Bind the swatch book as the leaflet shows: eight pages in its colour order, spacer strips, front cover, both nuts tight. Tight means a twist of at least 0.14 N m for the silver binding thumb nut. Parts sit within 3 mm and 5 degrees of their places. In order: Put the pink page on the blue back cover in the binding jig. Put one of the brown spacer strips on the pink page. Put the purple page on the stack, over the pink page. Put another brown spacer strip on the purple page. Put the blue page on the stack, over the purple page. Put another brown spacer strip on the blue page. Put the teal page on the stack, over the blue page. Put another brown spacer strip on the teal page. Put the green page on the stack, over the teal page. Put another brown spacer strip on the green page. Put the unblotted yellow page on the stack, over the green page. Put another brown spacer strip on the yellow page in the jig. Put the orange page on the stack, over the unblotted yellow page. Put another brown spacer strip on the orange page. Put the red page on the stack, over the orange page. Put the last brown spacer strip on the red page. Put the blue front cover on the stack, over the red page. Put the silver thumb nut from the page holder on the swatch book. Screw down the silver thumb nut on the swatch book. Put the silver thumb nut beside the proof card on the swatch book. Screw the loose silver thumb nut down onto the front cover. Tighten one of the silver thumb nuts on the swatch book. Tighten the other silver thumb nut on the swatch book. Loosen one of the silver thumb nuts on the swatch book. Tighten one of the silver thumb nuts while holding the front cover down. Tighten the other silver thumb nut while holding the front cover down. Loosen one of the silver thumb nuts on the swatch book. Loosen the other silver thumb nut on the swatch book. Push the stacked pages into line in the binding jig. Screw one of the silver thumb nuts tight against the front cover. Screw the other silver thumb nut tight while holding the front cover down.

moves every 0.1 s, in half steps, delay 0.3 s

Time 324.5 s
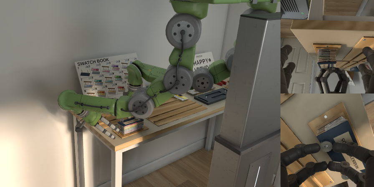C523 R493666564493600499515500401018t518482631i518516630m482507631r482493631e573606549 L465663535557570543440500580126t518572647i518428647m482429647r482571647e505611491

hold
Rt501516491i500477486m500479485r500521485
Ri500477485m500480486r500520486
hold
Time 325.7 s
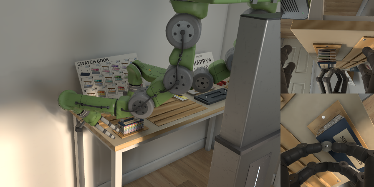C523 R493666565494600500498500400014t519485631i518515631m482505629r482495629e573606550 L465663535557570543440500580126t518572647i518428647m482429647r482571647e505611491

R506500505500544500500
R506500505500544500500
R507500504500544500500
R507500504502544501500
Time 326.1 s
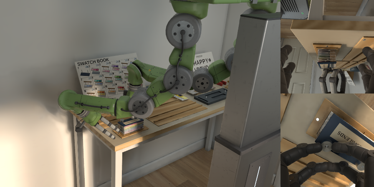C523 R493666567494600502465500406014t519485631i518515631m482505629r482495629e573607550 L465663535557570543440500580126t518572647i518428647m482429647r482571647e505611491

R507500504502544501500
R507500504500544500500
R508500502500540500500
R506500501500526500500
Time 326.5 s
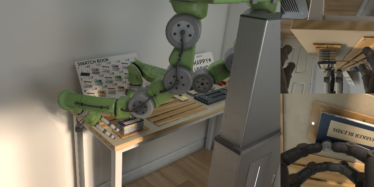C523 R494666568495600505436500423014t519485631i518515630m482505629r482495629e573608550 L465663535557570543440500580126t518572647i518428647m482429647r482571647e505611491

hold
hold
Rt500512493i500481489m500485490r500516489
Rt500504498i500493497m500494497r500506497
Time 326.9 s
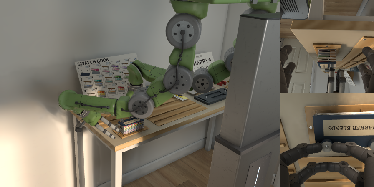C523 R495666569496600505420500440014t519485631i518515630m482505629r482495629e573608550 L465663535557570543440500580126t518572647i518428647m482429647r482571647e505611491

Rt500499500i500500501m500500501r500500501
Ri500501500m500501500r500499500
Rt500498500i500502500m500502499r500499499
Rt500498500i500503500m500502499r500498499
Rt500495500i500506500m500507500r500493500
Rt500494500i500507500m500511501r500488501
Rt500497500i500504500m500510501
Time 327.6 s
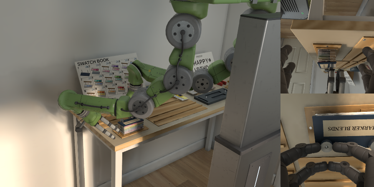C523 R495666569496600505420500440018t519483631i518516631m482508630r482493630e573608550 L465663535557570543440500580126t518572647i518428647m482429647r482571647e505611491

Rt500501500i500500499
Ri500498500r500497500
hold
Rm500501500r500499500
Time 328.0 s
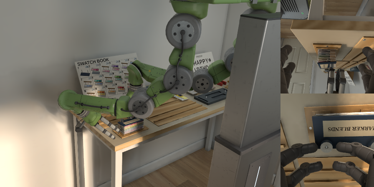C523 R495666569496600506420500440029t519478631i518522631m482518630r482483631e573608550 L465663535557570543440500580126t518572647i518428647m482429647r482571647e505611491

Ri500499500
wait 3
Rt500503500i500497500m500497500r500503500
Rt500505500i500495500m500495500r500505500
Rt500505500i500495500r500505500
Rt500504500i500495500m500495500r500505500
Rt500498500i500499500m500495500r500505500
